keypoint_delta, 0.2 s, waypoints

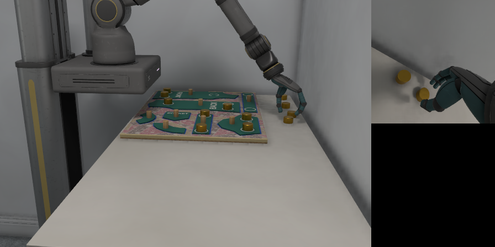R 317 325 1135, 0 100 0, 89 0 -45, 39, tips 12 14 104, 17 65 105, 3 65 105. Base. Camera 365, 0 31 95, 100 0 0

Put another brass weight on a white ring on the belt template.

R499509499496501503504501499t500500500i500500500m500500500 B500500500
